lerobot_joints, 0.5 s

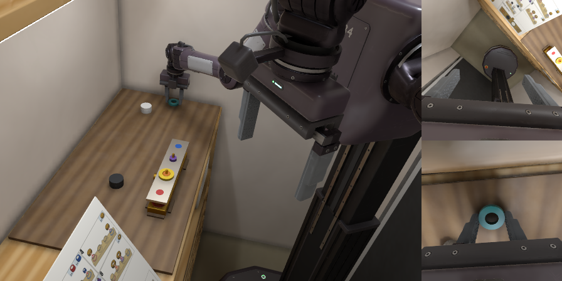R joints 12 23 69 54 16 -79 31, 231 -694 38, 0 0 -100, -88 47 0, 44. L joints 166 47 -132 126 -83 48 164, 354 227 532, 0 0 -100, 19 -98 0, 110. Torso joints 936. Base. Camera 564 512 809, -31 -73 -61, -94 31 11
{"right_j1.pos": 11.6, "right_j2.pos": 22.8, "right_j3.pos": 69.4, "right_j4.pos": 54.3, "right_j5.pos": 16.2, "right_j6.pos": -79.1, "right_j7.pos": 30.9, "right_grip.pos": 40, "left_j1.pos": 166.0, "left_j2.pos": 47.5, "left_j3.pos": -132.1, "left_j4.pos": 125.8, "left_j5.pos": -82.7, "left_j6.pos": 48.1, "left_j7.pos": 163.9, "left_grip.pos": 100, "t1.pos": 935.7, "forward.pos": 0.0, "left.pos": 0.0, "turn_left.pos": 0.0}

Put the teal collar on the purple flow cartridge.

{"right_j1.pos": 1.3, "right_j2.pos": 2.7, "right_j3.pos": 55.9, "right_j4.pos": 88.3, "right_j5.pos": 25.0, "right_j6.pos": -91.2, "right_j7.pos": 33.8, "right_grip.pos": 36, "left_j1.pos": 165.9, "left_j2.pos": 47.4, "left_j3.pos": -132.0, "left_j4.pos": 125.8, "left_j5.pos": -82.7, "left_j6.pos": 48.2, "left_j7.pos": 164.0, "left_grip.pos": 100, "t1.pos": 935.7, "forward.pos": 0.0, "left.pos": 0.0, "turn_left.pos": 0.0}
